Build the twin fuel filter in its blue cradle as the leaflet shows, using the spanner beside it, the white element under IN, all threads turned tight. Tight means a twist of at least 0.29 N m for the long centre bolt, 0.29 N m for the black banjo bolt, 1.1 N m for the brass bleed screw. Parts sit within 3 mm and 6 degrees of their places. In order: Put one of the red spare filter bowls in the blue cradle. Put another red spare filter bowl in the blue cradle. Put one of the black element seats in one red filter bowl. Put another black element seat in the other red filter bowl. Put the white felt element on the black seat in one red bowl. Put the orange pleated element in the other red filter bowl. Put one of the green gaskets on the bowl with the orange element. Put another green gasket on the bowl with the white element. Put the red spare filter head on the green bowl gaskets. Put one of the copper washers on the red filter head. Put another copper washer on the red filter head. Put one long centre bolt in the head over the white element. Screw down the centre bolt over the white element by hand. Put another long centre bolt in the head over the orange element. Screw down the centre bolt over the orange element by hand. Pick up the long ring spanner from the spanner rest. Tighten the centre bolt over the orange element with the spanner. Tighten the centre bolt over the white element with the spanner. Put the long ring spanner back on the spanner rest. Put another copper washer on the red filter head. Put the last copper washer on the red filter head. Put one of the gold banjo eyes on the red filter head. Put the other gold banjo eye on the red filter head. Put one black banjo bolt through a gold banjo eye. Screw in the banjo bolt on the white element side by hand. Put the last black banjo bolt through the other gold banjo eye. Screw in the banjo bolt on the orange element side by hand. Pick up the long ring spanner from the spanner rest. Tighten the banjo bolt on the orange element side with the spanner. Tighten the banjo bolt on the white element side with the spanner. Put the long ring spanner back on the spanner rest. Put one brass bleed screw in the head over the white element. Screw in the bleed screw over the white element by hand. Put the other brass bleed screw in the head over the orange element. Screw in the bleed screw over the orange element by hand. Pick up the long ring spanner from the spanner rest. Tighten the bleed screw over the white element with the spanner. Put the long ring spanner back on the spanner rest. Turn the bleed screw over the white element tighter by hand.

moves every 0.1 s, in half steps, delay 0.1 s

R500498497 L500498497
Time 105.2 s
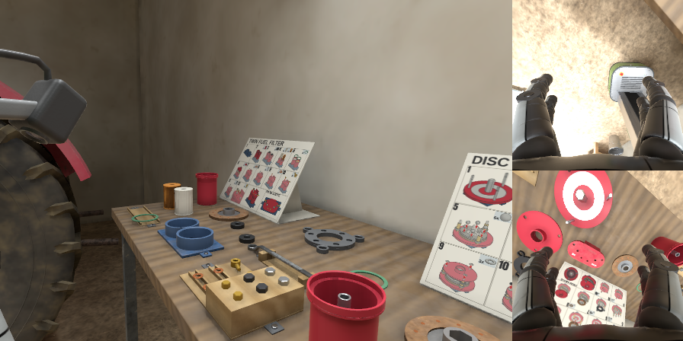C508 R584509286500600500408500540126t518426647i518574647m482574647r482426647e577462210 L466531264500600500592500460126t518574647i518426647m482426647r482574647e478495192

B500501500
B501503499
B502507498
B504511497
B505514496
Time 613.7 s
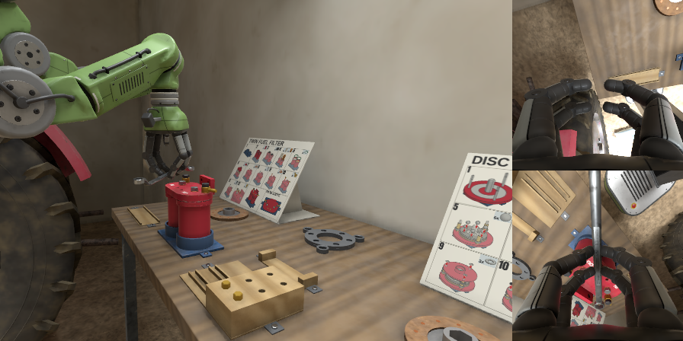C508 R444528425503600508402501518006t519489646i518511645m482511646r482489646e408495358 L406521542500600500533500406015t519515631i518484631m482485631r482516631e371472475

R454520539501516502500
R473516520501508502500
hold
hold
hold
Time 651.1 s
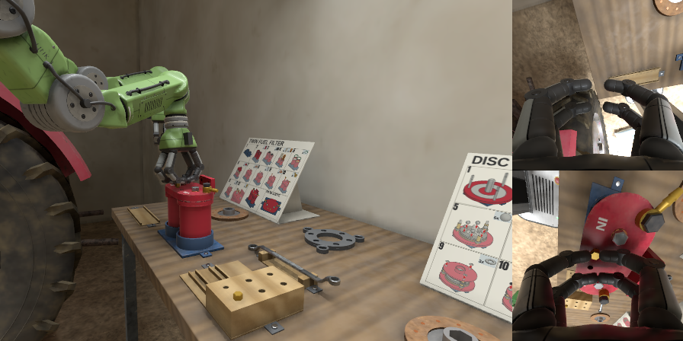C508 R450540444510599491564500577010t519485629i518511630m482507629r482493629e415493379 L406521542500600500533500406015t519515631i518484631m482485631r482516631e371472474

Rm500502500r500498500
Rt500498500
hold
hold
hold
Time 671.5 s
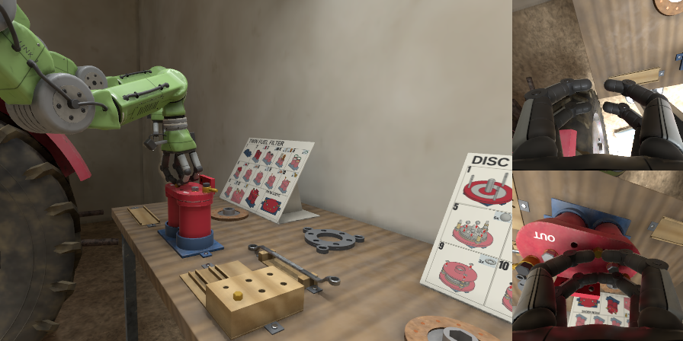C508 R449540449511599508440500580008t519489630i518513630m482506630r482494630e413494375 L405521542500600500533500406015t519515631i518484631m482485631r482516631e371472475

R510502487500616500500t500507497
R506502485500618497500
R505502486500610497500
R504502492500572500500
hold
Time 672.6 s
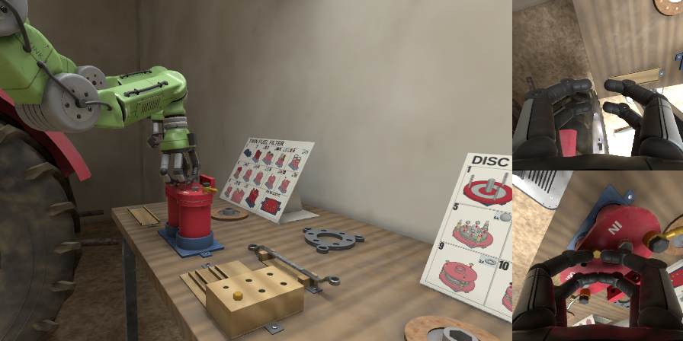C508 R450540446513599496530500596008t519487630i518511630m482507631r482493631e414493378 L405521542500600500533500406015t519515631i518484631m482485631r482516631e371472475

R502502499t500498500i500504500m500502499r500498499
Rt500498500i500504500m500503499r500497499
Rt500496501i500506501m500503500r500497500
Ri500506501m500503500r500497500
Rt500498500i500506501
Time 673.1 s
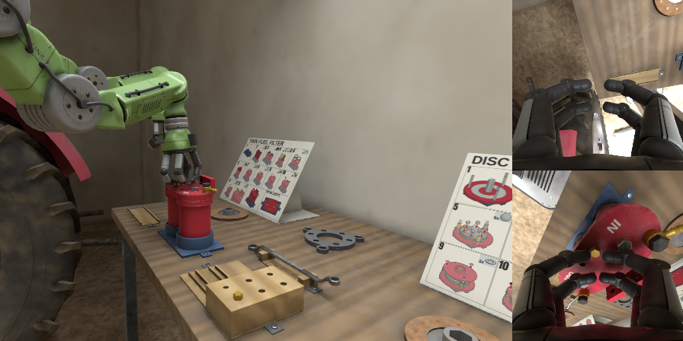C508 R451541446513599496530500595016t519482630i518515629m482510630r482490630e414493378 L406521542500600500533500406015t519515631i518484631m482485631r482516631e371472475

Rt500502500i500506502
R499496498
R499490498
R502480499
R500466497i500499500m500502500r500498500
R499468498i500496500m500504500r500496500
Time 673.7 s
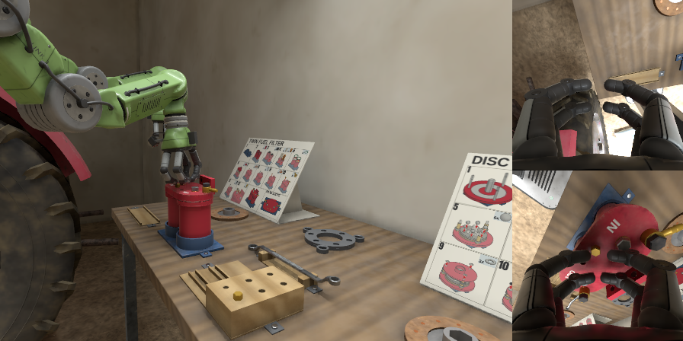C508 R451538446514599496530500595020t519484630i518520631m482511630r482489630e414492378 L406521542500600499533500406015t519515631i518484631m482485631r482516631e371472475

R498482497m500504501
hold
Ri500498500
R500500497m500501500r500499501
hold
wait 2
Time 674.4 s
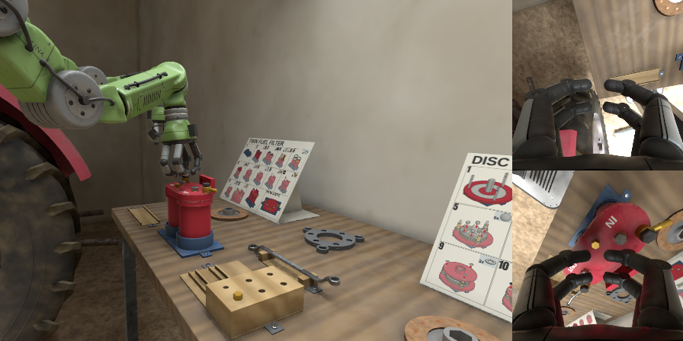C508 R451535446514599496530500595015t519484630i518516630m482516631r482484631e414492379 L406521542500600499533500406015t519515631i518484631m482485631r482516631e371472474

R501498494
hold
R500500497
hold
R501494494500498500500
R510472470500480503500
R523456443498458504500
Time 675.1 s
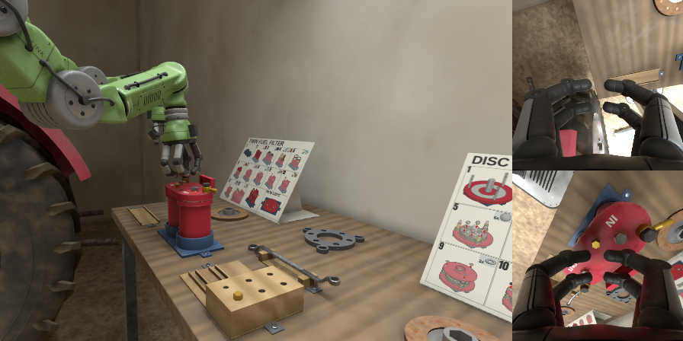C508 R451534445513599496528500596015t519484630i518516630m482516631r482484631e414491377 L406521542500600499533500406015t519515631i518484631m482485631r482516631e371472474

R533474420498440507500
R541504407496428508500
R543528401496422508500
R544536402498422507500
R543540403496424505500
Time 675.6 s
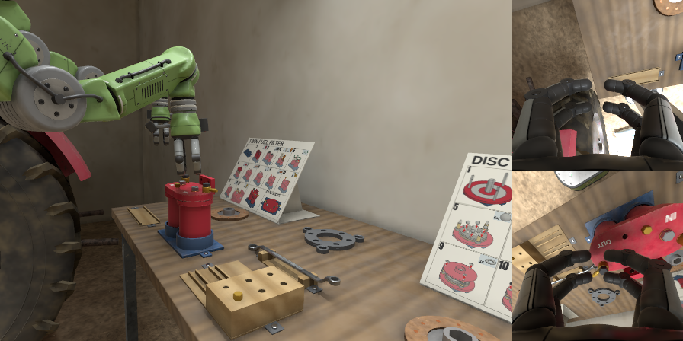C508 R461533424508600501469502595015t519484630i518516630m482516631r482484631e413494361 L406521542500600499533500406015t519515631i518484631m482485631r482516631e371472475

R541540405498424504500
R541540405501422504500
R541540402502422503500t500499501m500501500
R541538402503422500500
R541538405503422500500
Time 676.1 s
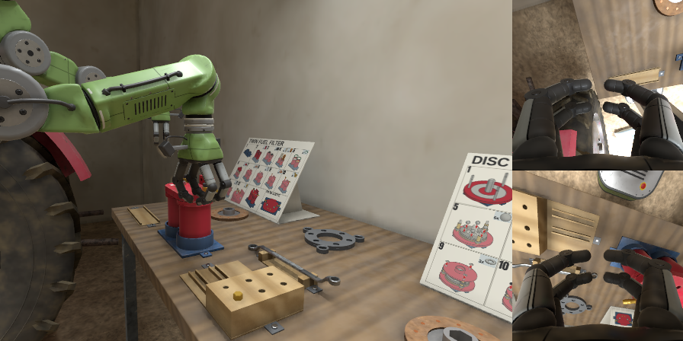C508 R472544399501600505415498552016t519484630i518516630m482516631r482484631e409496350 L406521542500600499533500406015t519515631i518484631m482485631r482516631e371472475

R541540405504422499500
R541540405504424499500
R541540405506424498500
R543538403506422498500
R541540402508422497500
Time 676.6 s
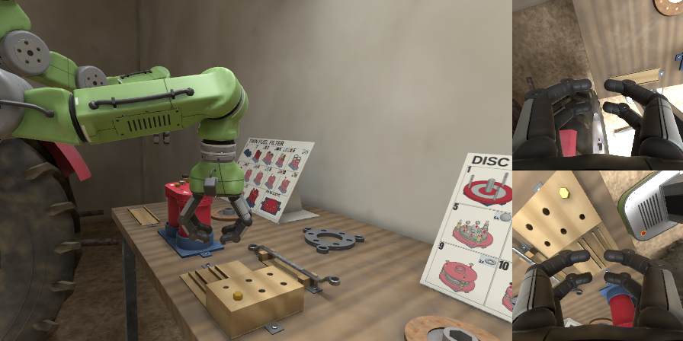C508 R482554374496599510401497484016t519484631i518516630m482517631r482484631e412495346 L406521542500600499533500406015t519515631i518484631m482485631r482516631e371472475

R540536410508428497500
R524522442505454496500
R509506478
hold
hold
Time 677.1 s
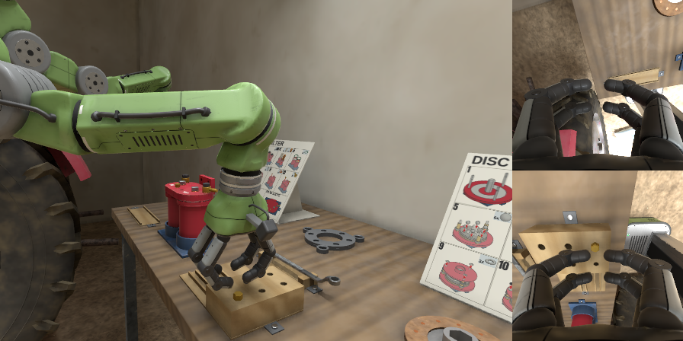C508 R489561359492599513416501445016t519484631i518516630m482517631r482484631e417495345 L406521542500600500533500406015t519515631i518484631m482485631r482516631e371472475

hold
hold
hold
R500498500
hold
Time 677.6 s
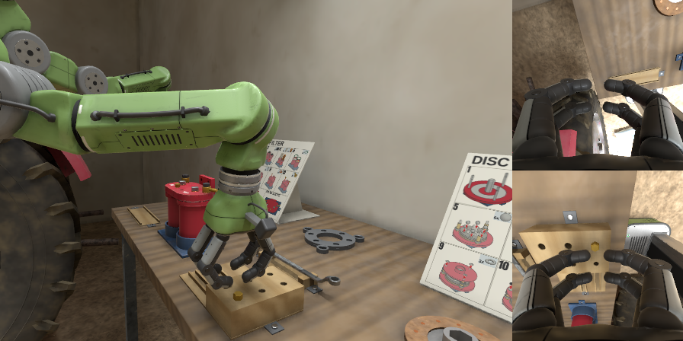C508 R489560359493599512416501446016t519484631i518516630m482517631r482484631e417495345 L406521542500600500533500406015t519515631i518484631m482485631r482516631e371472475

hold
R497500500
hold
R499508498
R501520502
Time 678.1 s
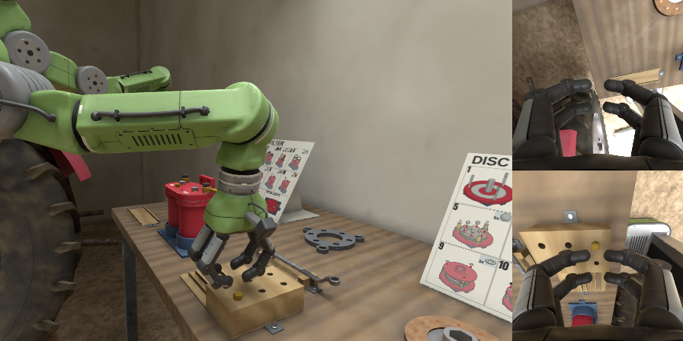C508 R489561360493599512416501446016t519484631i518516630m482517631r482484631e417495345 L406521542500600500533500406015t519515631i518484631m482485631r482516631e371472475

R501526502
R500522500
R499514498
R497506500
hold
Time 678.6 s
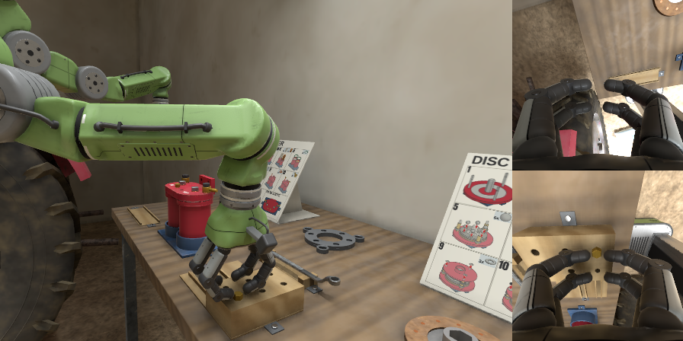C508 R489566360493599512416500446016t519484631i518516630m482517631r482484631e417496345 L406521542500600500533500406015t519515631i518484631m482485631r482516631e371472475

hold
Rt500505500i500495500m500495500r500505500
hold
Rt500505500i500495500m500495500r500505500
Rt500504500i500495500m500495500r500505500
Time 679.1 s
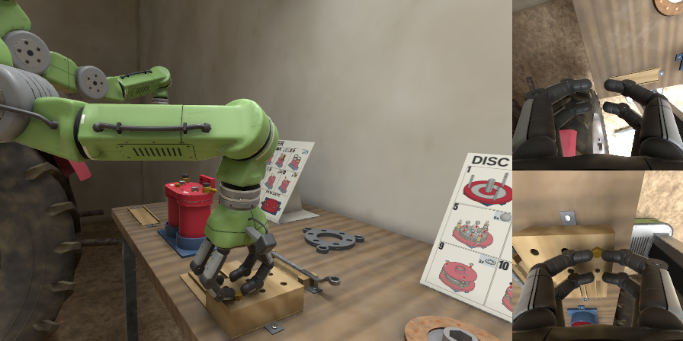C508 R489566360493599512416501446009t519488631i518512631m482512631r482488631e417496345 L406521542500600500533500406015t519515631i518484631m482485631r482516631e371472475

Rt500499500i500500499m500495500r500505500
Rm500495500r500505500
Rm500495500r500505500
Rt500502498i500497499m500499498r500502498
Rt500505498i500494498m500496497r500504497
Ri500493498r500504496
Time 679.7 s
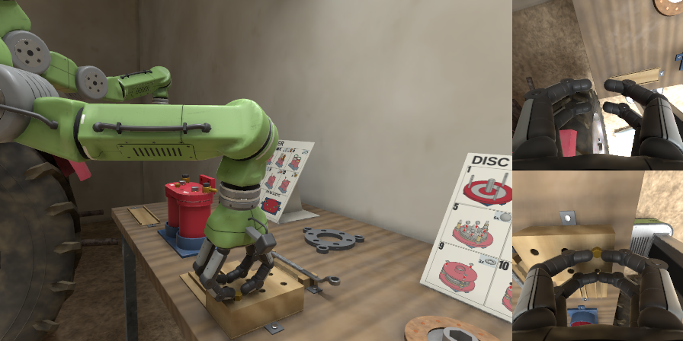C508 R489566360493599512416500446008t519487631i518512630m482507631r482494631e417496345 L406521542500600500533500406015t519515631i518484631m482485631r482516631e371472475

hold
Rt500504498i500493497m500496498r500504498
Rt500505497i500492496m500495497r500505497
Ri500491495m500494496
Rt500506497m500493496r500507496
R499498498
R499492498
R500484497
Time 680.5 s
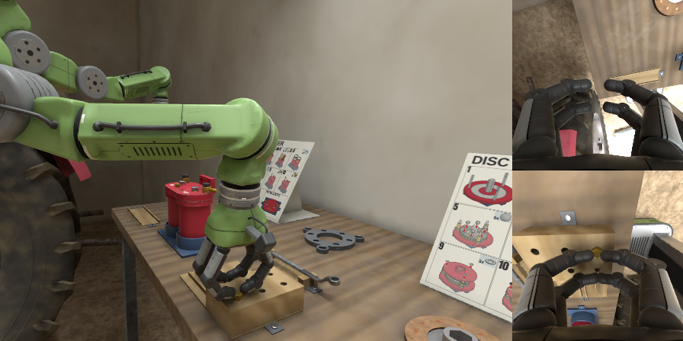C508 R489565360493599512416500446007t519488631i518511631m482506629r482495629e417496345 L406521542500600500533500406015t519515631i518484631m482485631r482516631e371472475

R500476497
R493458508500496500500
R483432528500486500500
R469424548499476498500
R459436565499468498500e483476510
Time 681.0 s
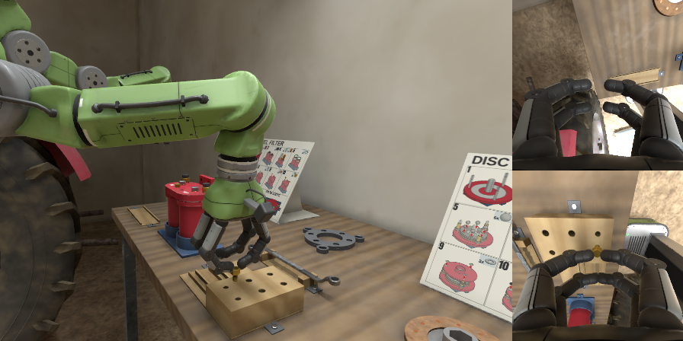C508 R486552366493599511421501438007t519488631i518511631m482506629r482495629e414493346 L406521542500600500533500406015t519515631i518484631m482485631r482516631e371472475

R453456575497462500500
R453468577498460501500
R455476576500460500500
R456478578500460500500
R453480577500460500500
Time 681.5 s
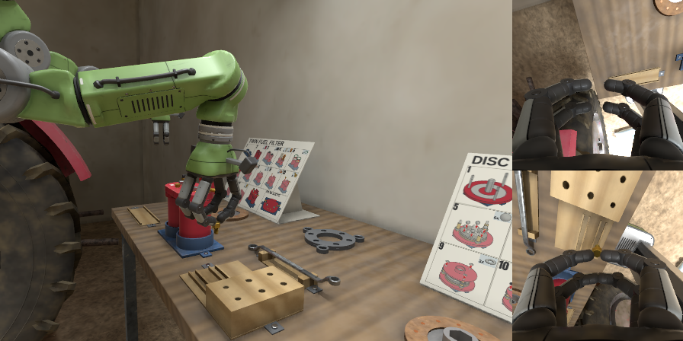C508 R474544386491599506448500415007t519488631i518511631m482506629r482495629e411489349 L406521542500600500533500406015t519515631i518484631m482485631r482516631e371472475

R452480576501462502500
R453478575501462502500
R455478576501460502500
R455478576501460502500
R455480576501462502500
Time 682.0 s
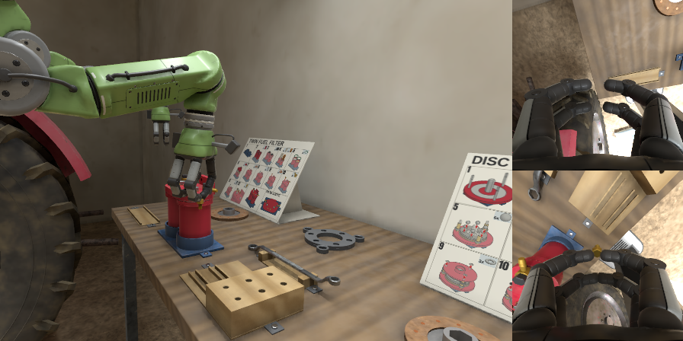C508 R462538406489599501481499402007t519488631i518511631m482506629r482495629e412486354 L406521542500600500533500406015t519515631i518484631m482485631r482516631e371472475

R455478576501462502500i500490494m500494497
R453480575502462503500
R453480575502460503500
R453482575502460503500
R457492572502464503500
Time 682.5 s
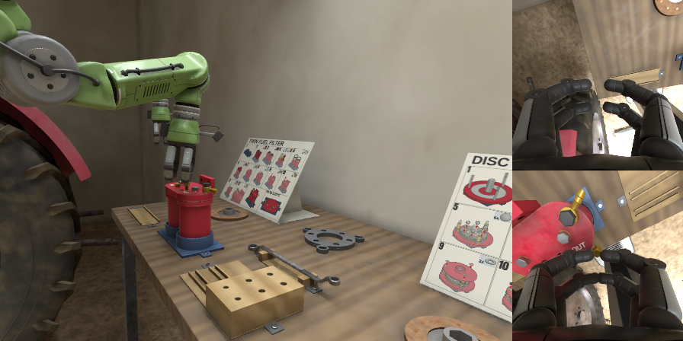C508 R450533427488599497517499401007t519488631i518511630m482506629r482495629e415482365 L406521542500600500533500406015t519515631i518484631m482485631r482516631e371472475

R460508567502466503500
R470514547501476502500
R486508521501488502500
hold
hold
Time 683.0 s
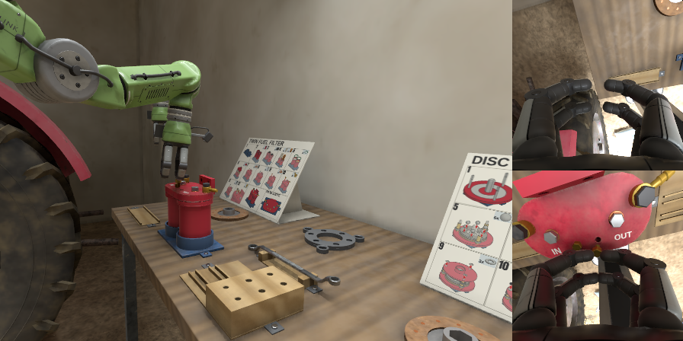C508 R444535438487599495535500406007t519488631i518511630m482506629r482495629e416481373 L406521542500600499533500406015t519515631i518484631m482485631r482516631e371472474

hold
hold
hold
R500500497
hold
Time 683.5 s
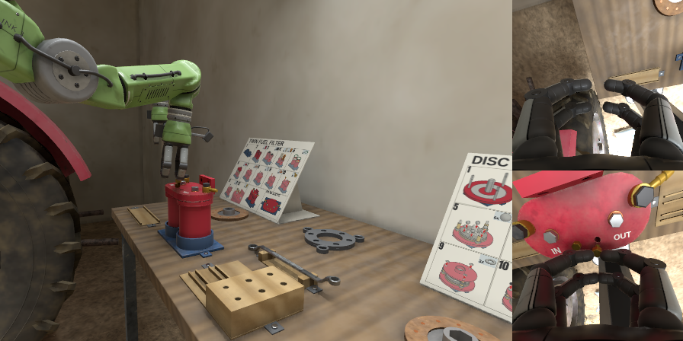C508 R444535438487599495534500406007t519488631i518511630m482506629r482495629e416481373 L406521542500600499533500406015t519515631i518484631m482485631r482516631e371472475

hold
hold
R503500498
R509502498501500502500
R510504500502500503500
R510504500502500503500
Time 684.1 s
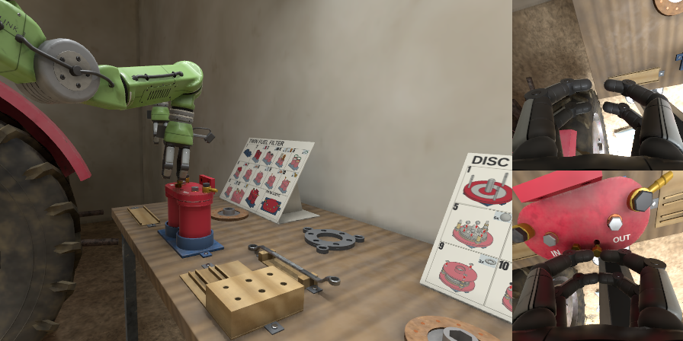C508 R446536438485599496534501406007t519488631i518511630m482506629r482495629e417481373 L406521542500600500533500406015t519515631i518484631m482485631r482516631e371472475

R504504499
R500504497
R499506496
R499504496
R500502497
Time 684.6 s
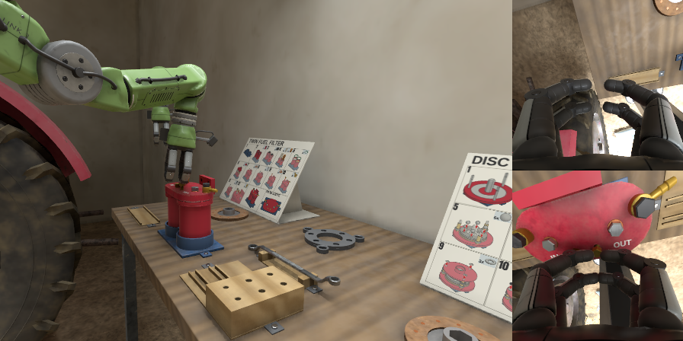C508 R446537438485599496534502406007t519488631i518511630m482506629r482495629e417482373 L405521542500600500533500406015t519515631i518484631m482485631r482516631e371472474

hold
hold
hold
hold
hold
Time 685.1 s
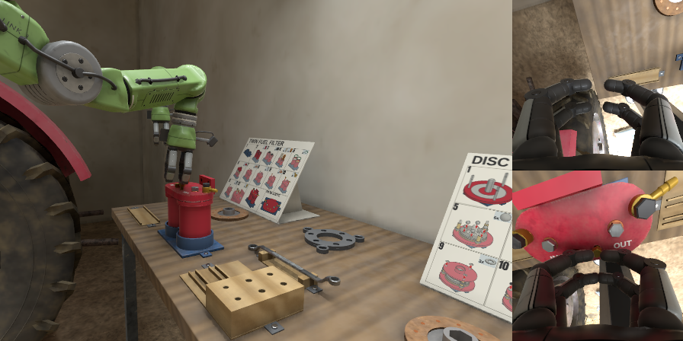C508 R446538438485599496534502406007t519488631i518511630m482506629r482495629e417482373 L406521542500600499533500406015t519515631i518484631m482485631r482516631e371472475

R498504497
R498508497
hold
hold
hold
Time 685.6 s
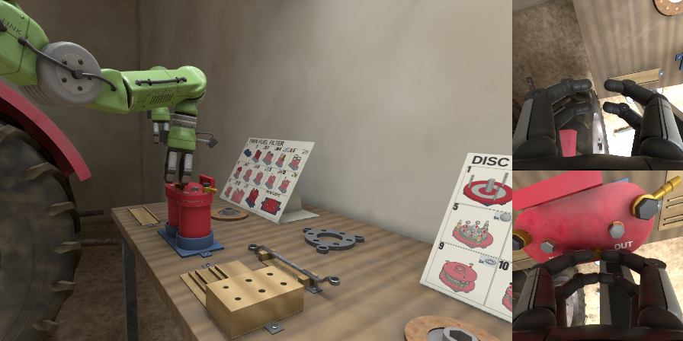C508 R446539438485599497534502406007t519488631i518511630m482506629r482495629e417482373 L406521542500600500533500406015t519515631i518484631m482485631r482516631e371472475

R500502503497550500500i501489494m500493496r500507496
R497500510498598497500i501488493m500492495r500508495
R501500512498618497500t499507496
R504500512499620498500
R508500511500622500500
